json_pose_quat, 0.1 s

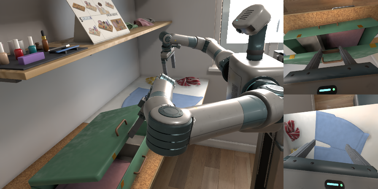R 396 -606 280, -11 -23 -97, 41 88 -26, 128. L 566 122 233, 52 -12 -85, 22 98 0, 70. Base. Camera 418 945 738, 12 -92 -38, -99 -10 -7
{"right": {"position": [0.396, -0.606, 0.280], "rotation": [0.028, -0.215, -0.968, 0.127], "gripper": 0.128}, "left": {"position": [0.566, 0.122, 0.233], "rotation": [0.276, 0.106, 0.955, -0.030], "gripper": 0.070}, "base": [0.000, 0.000, 0.000]}

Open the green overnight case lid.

{"right": {"rotation": [0.029, -0.215, -0.968, 0.128]}, "left": {"position": [0.581, 0.119, 0.268], "rotation": [0.289, 0.101, 0.952, -0.030], "gripper": 0.064}}
